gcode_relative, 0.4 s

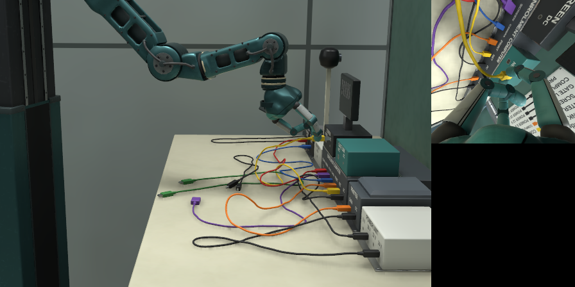R 674 51 151, 65 17 -74, 70 24 67, 23, tips 0 29 106, 13 7 151, -13 8 151. Base. Camera 907 -1414 480, -30 92 -23, 95 31 1

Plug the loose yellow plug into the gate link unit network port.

G91 G1 X7.0 Y2.8 Z-30.8 A1.2 B1.6 C0.0 S8.4
